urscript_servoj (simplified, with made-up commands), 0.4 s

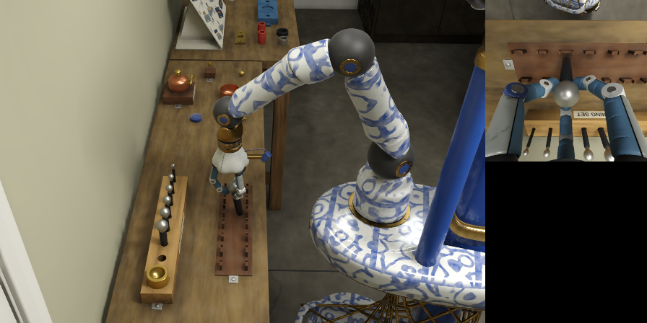R joints -39 21 -34 116 15 48 -78, 442 71 90, -3 -1 -100, 27 96 -2, 19, tips 0 -19 145, 17 9 145, -13 7 144. Torso joints 535. Base. Camera 149 1090 1060, 19 -75 -63, -97 -26 1
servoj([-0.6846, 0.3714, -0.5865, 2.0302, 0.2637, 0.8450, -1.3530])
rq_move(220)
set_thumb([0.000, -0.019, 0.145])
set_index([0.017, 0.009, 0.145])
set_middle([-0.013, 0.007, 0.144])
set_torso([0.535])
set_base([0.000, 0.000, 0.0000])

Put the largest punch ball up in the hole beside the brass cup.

servoj([-0.6851, 0.3678, -0.5870, 2.0348, 0.2595, 0.8477, -1.3520])
rq_move(225)
set_index([0.015, 0.008, 0.145])
set_base([0.000, 0.000, 0.0001])
